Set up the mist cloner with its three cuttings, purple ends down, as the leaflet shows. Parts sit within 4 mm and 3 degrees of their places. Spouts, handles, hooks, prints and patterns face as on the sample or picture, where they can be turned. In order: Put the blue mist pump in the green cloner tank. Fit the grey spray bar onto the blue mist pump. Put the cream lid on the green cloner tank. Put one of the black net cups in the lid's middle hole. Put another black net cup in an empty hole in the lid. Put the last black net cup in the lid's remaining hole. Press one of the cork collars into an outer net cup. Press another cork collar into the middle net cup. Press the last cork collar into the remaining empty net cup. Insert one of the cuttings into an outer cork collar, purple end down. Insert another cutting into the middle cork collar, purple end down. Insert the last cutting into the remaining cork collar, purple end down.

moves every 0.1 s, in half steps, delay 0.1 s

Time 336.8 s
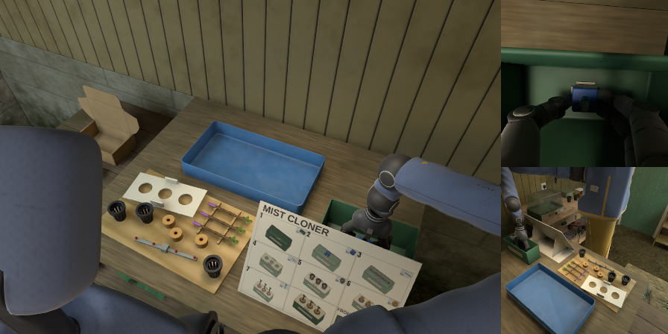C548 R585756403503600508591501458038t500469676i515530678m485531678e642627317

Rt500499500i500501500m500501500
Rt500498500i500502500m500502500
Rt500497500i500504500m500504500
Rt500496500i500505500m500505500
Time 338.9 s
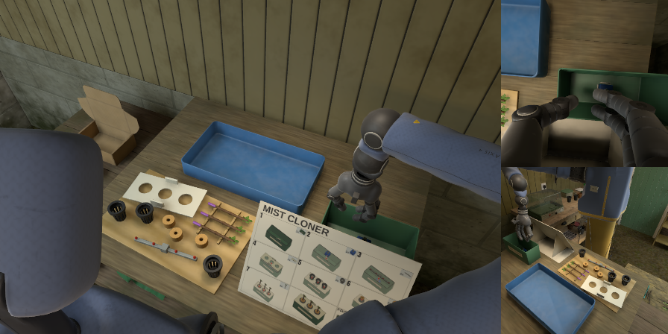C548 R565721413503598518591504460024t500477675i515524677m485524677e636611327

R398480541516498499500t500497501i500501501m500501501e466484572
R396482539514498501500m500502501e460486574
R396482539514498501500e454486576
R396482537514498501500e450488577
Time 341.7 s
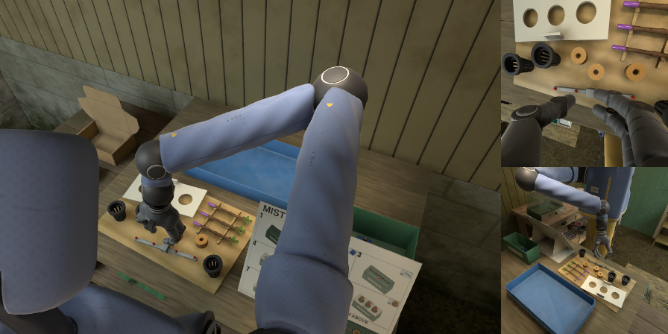C548 R431741403482597516592522469030t500473676i515525678m485525678e545622410

hold
hold
hold
R498498498
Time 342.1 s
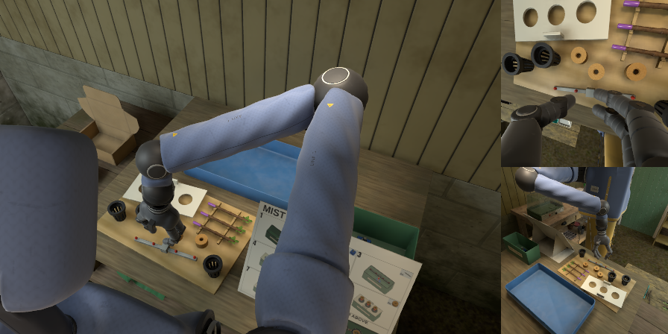C548 R431741402482597516592522469030t500473676i515525678m485525678e546622410

hold
R498500496
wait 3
R498512498498500500500
R498528498494500498500
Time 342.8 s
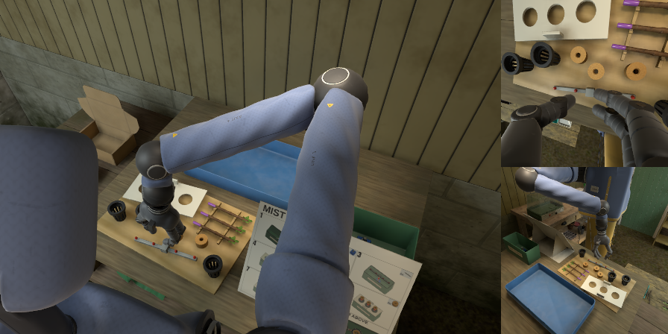C548 R431741402482597515592522469030t500473676i515525678m485525678e546623410

R496546498490500497500
R494556498490498497500
R496554498492498498500
R498546498492498498500
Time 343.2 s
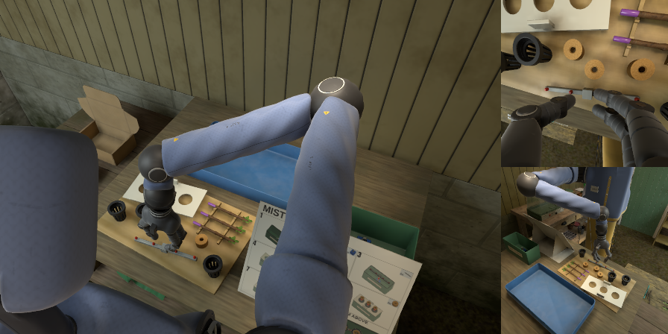C548 R431752402484598508593518468030t500473676i515525678m485525678e545632411

R498536498
R498526496
R498512498e502506500
Ri500501500
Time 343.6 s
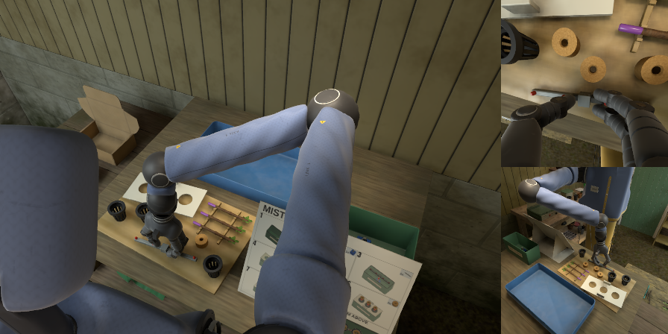C548 R431759402484599505593517468029t500473676i515525678m485525678e544637411

Rt500508500i500496500m500492500
Rt500510500m500491500
Rm500495500
Rt500506500i500495500m500495500
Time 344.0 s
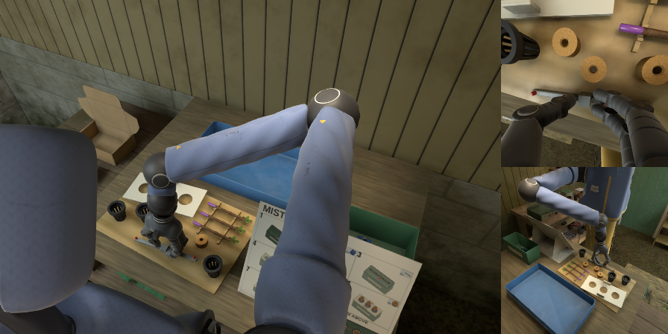C548 R430759402484599506593517468025t500475677i515524678m485521678e544636411

Rt500506500i500495500m500499500
Ri500495500
Rt500502499i500499499m500497499
Rt500507497i500496498m500493498
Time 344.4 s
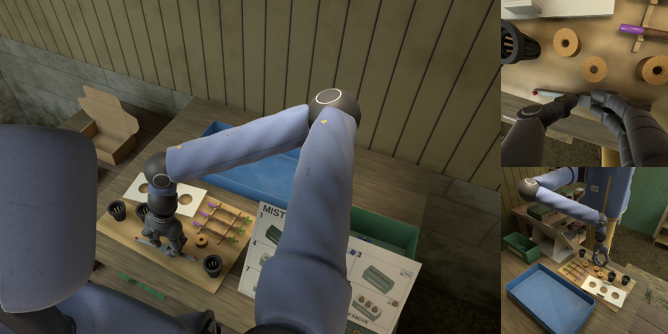C548 R430758402483598506593518468020t500478678i515520679m485520679e545636411

Rt500512495i500492497m500489496
Rt500516494i500489496m500488495
hold
Rm500489496
Ri500491497
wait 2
R500488498
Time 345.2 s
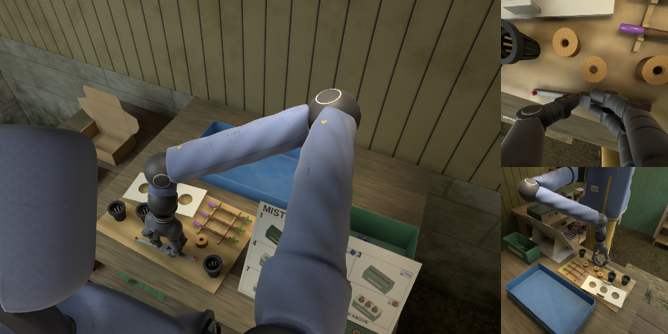C548 R430759402483598506593518468016t500480676i515518677m485518678e545636411

R502468500
R510448505502502498500
R525436511504502498500
R549438524508502496500
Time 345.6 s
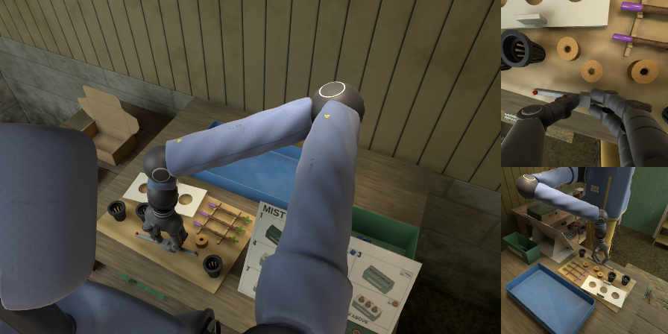C548 R434749403484599507593517468016t500480676i515518677m485518678e548629410

R572446534512502495500
R582450540514502495500e574448468
R584452540514502495500e574448464
R582450542514504493500
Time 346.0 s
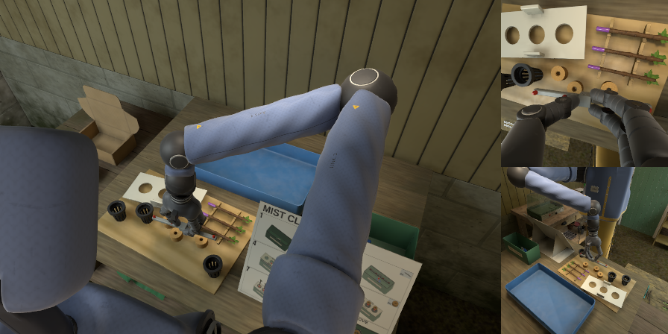C548 R449739411487598516593518468016t500480676i515518677m485518678e559620406

R580450540514504493500
R580452540514502495500
R584452538514502495500
R586452538514504493500
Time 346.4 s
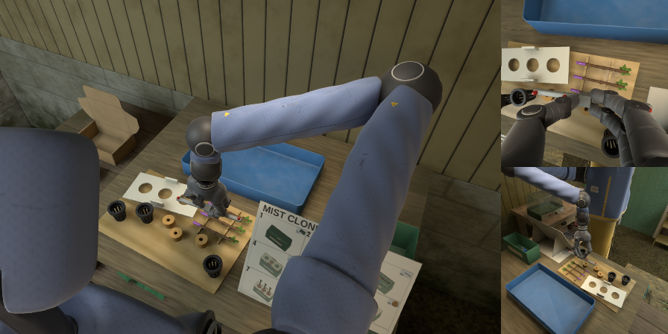C548 R468729420491596526593518468016t500480676i515518677m485518678e575610396

R586454538512504493500e571468448
R588458536512504493500e575474444
R590462529512504493500e577482440
R593468525510504493500e577488436
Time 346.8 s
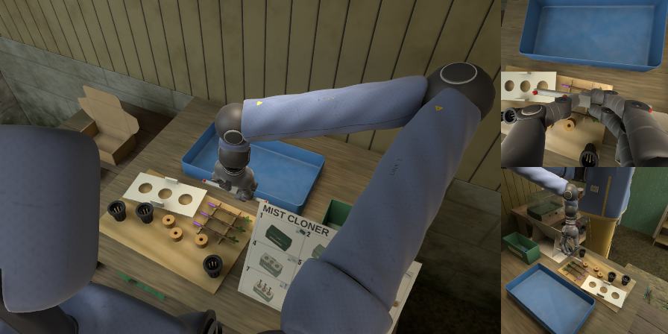C548 R488720429495594535593517467016t500480676i515518677m485518678e590603385

R597474519508502494500
R601484511504502494500
R602494499500504494500
R602502489496504496500e578516420
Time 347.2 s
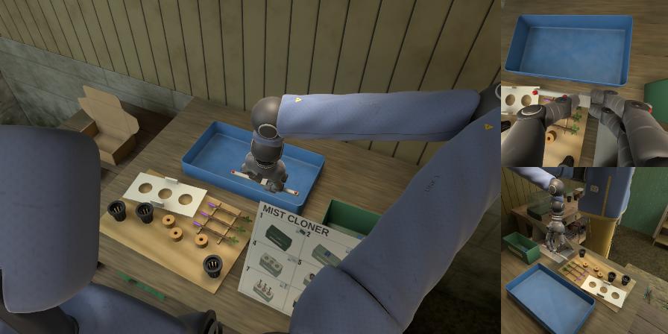C548 R514715432500592538593514465016t500480676i515518677m485518678e610603366

R601504479494502500500e579518408
R601506471490502503500e579526402
R600508467488502505500e575530398
R598510463488500505500e569530396
